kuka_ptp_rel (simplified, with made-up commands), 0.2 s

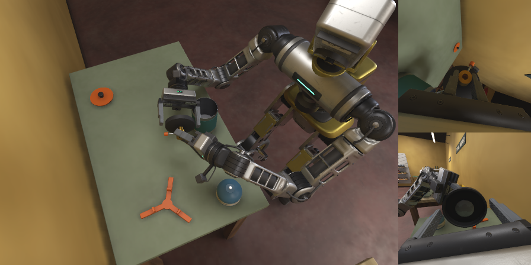R joints 22 23 5 110 -88 66 -57, 500 -151 214, 49 87 0, 84 -48 26, 110. L joints 47 0 -27 92 -117 65 76, 524 -108 214, 30 -92 -26, 29 -18 94, 27. Torso joints 305. Base. Camera 711 265 961, -28 -41 -87, -82 57 0

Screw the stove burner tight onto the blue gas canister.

R: PTP_REL {A1 0.64, A2 -0.50, A3 -1.11, A4 -0.39, A5 -0.86, A6 -0.64, A7 0.17}
L: GRIP(16.8)
